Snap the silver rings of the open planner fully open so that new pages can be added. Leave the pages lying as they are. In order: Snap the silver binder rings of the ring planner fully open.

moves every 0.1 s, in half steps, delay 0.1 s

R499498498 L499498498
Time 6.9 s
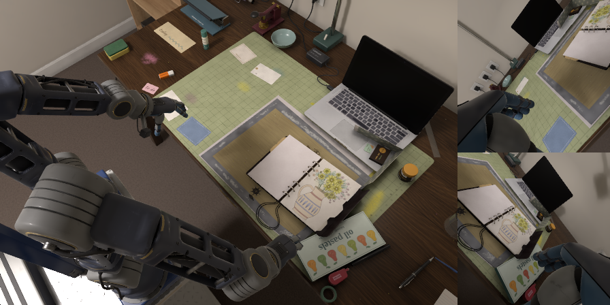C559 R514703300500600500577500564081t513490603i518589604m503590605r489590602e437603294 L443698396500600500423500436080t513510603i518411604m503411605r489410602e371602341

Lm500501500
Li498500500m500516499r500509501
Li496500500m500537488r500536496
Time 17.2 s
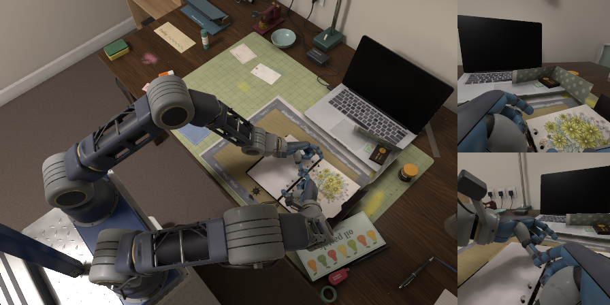C559 R532736361445561558572499570049t513499602i512584605m505537562r491534556e498644296 L550737379556562445428504431043t513496601i512417603m505463562r492466556e453649377

R508444442485502488500t500497500 L443444516508500516500t500509499
R506454436486500490500i500501500 L436452516508500516500t500502499
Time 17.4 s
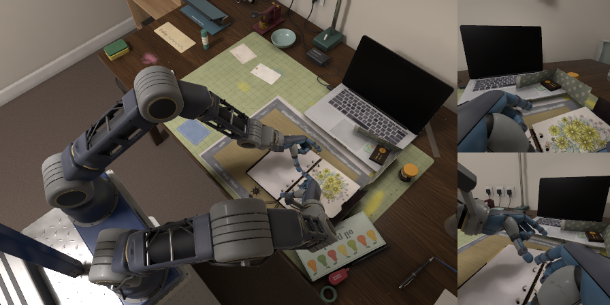C559 R533729356449566555572499569060t513490603i513588604m505537562r491534556e493636295 L545730380553566447427503431059t513509603i513411604m505463562r492466556e448641377

R505462435488500489500 L434458517509502513500
R504474445489500491500 L445470515507502510500t500499500
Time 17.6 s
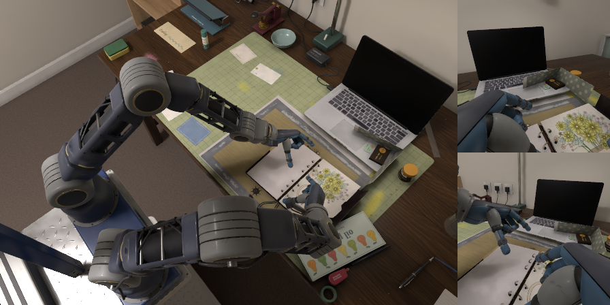C559 R534725349451571551572500569061t513489603i513590604m505537562r491534556e489631294 L538725382549571449428501431061t513511603i513411604m505463562r492466556e442634377

R504484462491500494500 L461482509504500509500
R502492482 L481492503
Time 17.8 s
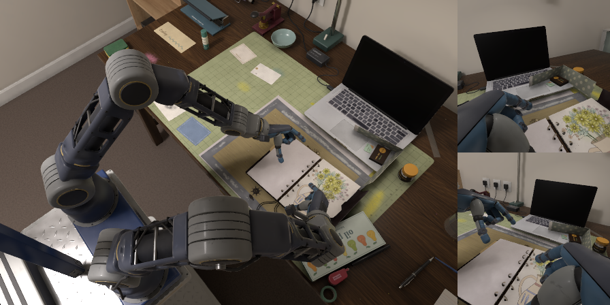C559 R535722343454575548573500569061t513490603i513589604m505537562r491534556e486628292 L532722384546574451427500432061t513511603i513411604m505463562r492466556e437629377

R500496493 L494494502
hold
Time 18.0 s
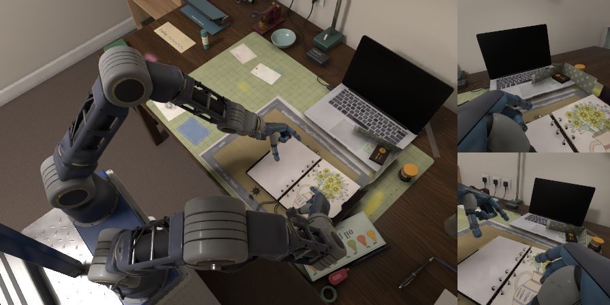C559 R535721341455576547573501569061t513490603i513589604m505537562r491534556e485627292 L529721384544576452427498431060t513510603i513411604m505463562r492466556e435627377

R497498499
hold
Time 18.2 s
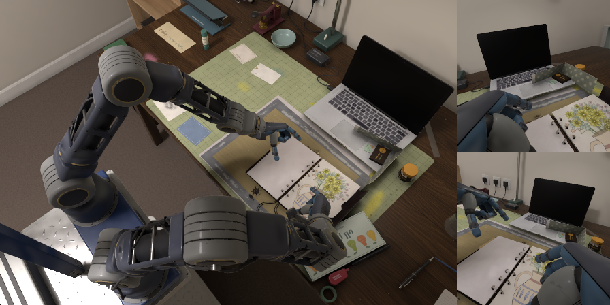C559 R535721341455576547573501569061t513490603i513589604m505537562r491534556e485627292 L529721384544576452427498431060t513510603i513411604m505463562r492466556e435627377

hold
hold
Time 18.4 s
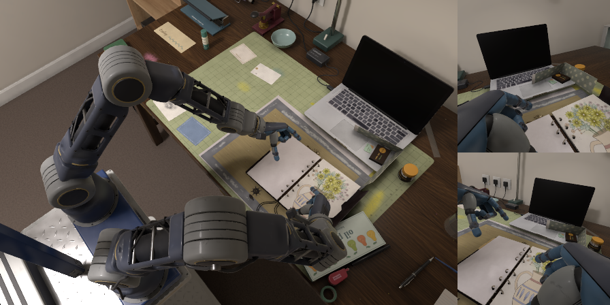C559 R535721341455576547573501569061t513489603i513589604m505537562r491534556e485627292 L529721384544576452427498431060t513510603i513411604m505463562r492466556e435627377

hold
hold
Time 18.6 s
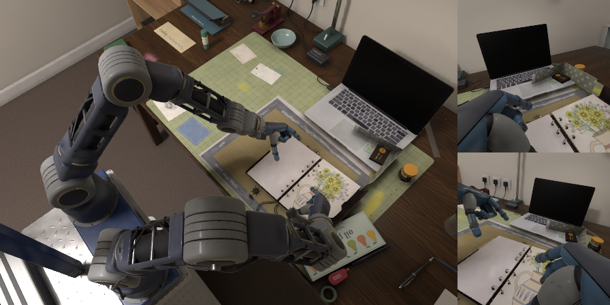C559 R535721341455576547573501569061t513489603i513589604m505537562r491534556e485627292 L529721384544576452427498431060t513510603i513411604m505463562r492466556e435627377

hold
hold
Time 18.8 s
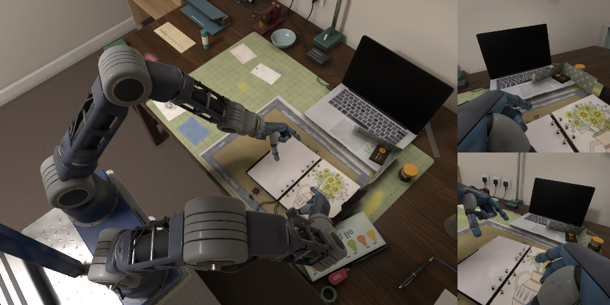C559 R535721341455576547573501569061t513489603i513589604m505537562r491534556e485627292 L529721384544576452427498431060t513510603i513411604m505463562r492466556e435627377

hold
hold
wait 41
done
